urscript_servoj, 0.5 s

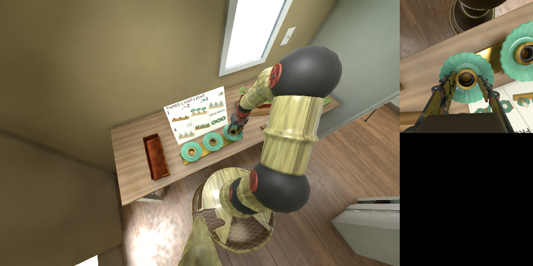R joints 20 2 39 111 0 27 167, 428 -147 97, 1 0 -100, 12 99 0, 54. Torso joints 248. Base. Camera 39 175 901, 46 -10 -88, -21 -98 0
servoj([0.3562, 0.0387, 0.6854, 1.9326, 0.0021, 0.4705, 2.9073])
rq_move(150)
set_torso([0.248])
set_base([0.000, 0.000, 0.0000])

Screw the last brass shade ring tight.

servoj([0.3571, 0.0395, 0.6851, 1.9318, 0.0037, 0.4726, 2.8363])
rq_move(128)
set_base([0.000, 0.000, 0.0001])
